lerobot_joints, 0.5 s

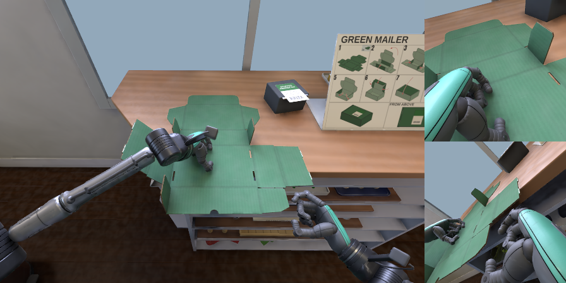R joints -26 67 -27 108 41 40 86, 337 -200 -14, 27 96 -6, 96 -27 2, 29, tips 16 17 107, 16 78 108, 6 43 74, -10 40 66, -21 39 60. L joints 39 33 -55 107 27 -58 70, 498 0 0, 0 -46 -89, -100 -1 0, 29, tips 17 -16 107, 16 -77 107, 6 -43 74, -10 -40 66, -21 -39 60. Torso joints 289. Base. Head 0 42. Camera 117 0 475, 69 0 -73, 0 -100 0
{"right_j1.pos": -25.9, "right_j2.pos": 67.1, "right_j3.pos": -27.2, "right_j4.pos": 108.1, "right_j5.pos": 40.7, "right_j6.pos": 39.8, "right_j7.pos": 86.3, "right_grip.pos": 30, "right_thumb_x.pos": 16.1, "right_thumb_y.pos": 16.7, "right_thumb_z.pos": 107.0, "right_index_x.pos": 16.0, "right_index_y.pos": 77.6, "right_index_z.pos": 107.8, "right_middle_x.pos": 6.5, "right_middle_y.pos": 43.2, "right_middle_z.pos": 74.2, "right_ring_x.pos": -9.9, "right_ring_y.pos": 40.4, "right_ring_z.pos": 66.0, "right_little_x.pos": -21.3, "right_little_y.pos": 39.3, "right_little_z.pos": 59.6, "left_j1.pos": 38.7, "left_j2.pos": 33.2, "left_j3.pos": -55.2, "left_j4.pos": 106.9, "left_j5.pos": 26.5, "left_j6.pos": -58.4, "left_j7.pos": 69.7, "left_grip.pos": 30, "left_thumb_x.pos": 16.6, "left_thumb_y.pos": -16.2, "left_thumb_z.pos": 106.7, "left_index_x.pos": 16.1, "left_index_y.pos": -76.8, "left_index_z.pos": 107.2, "left_middle_x.pos": 6.3, "left_middle_y.pos": -43.2, "left_middle_z.pos": 74.4, "left_ring_x.pos": -9.7, "left_ring_y.pos": -40.2, "left_ring_z.pos": 66.4, "left_little_x.pos": -21.2, "left_little_y.pos": -39.3, "left_little_z.pos": 59.9, "t1.pos": 289.5, "forward.pos": 0.0, "left.pos": 0.0, "turn_left.pos": 0.0, "pan.pos": -0.1, "tilt.pos": 42.0}

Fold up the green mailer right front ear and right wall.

{"right_j1.pos": -21.3, "right_j2.pos": 63.2, "right_j3.pos": -31.2, "right_j4.pos": 103.1, "right_j5.pos": 37.3, "right_j6.pos": 42.0, "right_j7.pos": 90.7, "right_grip.pos": 30, "right_thumb_x.pos": 16.2, "right_thumb_y.pos": 16.3, "right_thumb_z.pos": 107.2, "right_index_x.pos": 16.0, "right_index_y.pos": 77.6, "right_index_z.pos": 107.9, "right_middle_x.pos": 6.5, "right_middle_y.pos": 43.2, "right_middle_z.pos": 74.3, "right_ring_x.pos": -9.9, "right_ring_y.pos": 40.4, "right_ring_z.pos": 66.1, "right_little_x.pos": -21.0, "right_little_y.pos": 39.3, "right_little_z.pos": 59.7, "left_j1.pos": 38.1, "left_j2.pos": 33.1, "left_j3.pos": -55.5, "left_j4.pos": 105.8, "left_j5.pos": 25.9, "left_j6.pos": -57.4, "left_j7.pos": 69.5, "left_grip.pos": 30, "left_thumb_x.pos": 15.3, "left_thumb_y.pos": -16.5, "left_thumb_z.pos": 106.8, "left_index_x.pos": 16.0, "left_index_y.pos": -76.9, "left_index_z.pos": 107.6, "left_middle_x.pos": 5.6, "left_middle_y.pos": -43.3, "left_middle_z.pos": 74.0, "left_ring_x.pos": -9.7, "left_ring_y.pos": -40.5, "left_ring_z.pos": 66.2, "left_little_x.pos": -21.4, "left_little_y.pos": -38.9, "left_little_z.pos": 59.7, "t1.pos": 289.2, "forward.pos": 0.0, "left.pos": 0.0, "turn_left.pos": 0.0, "pan.pos": -0.1, "tilt.pos": 41.9}
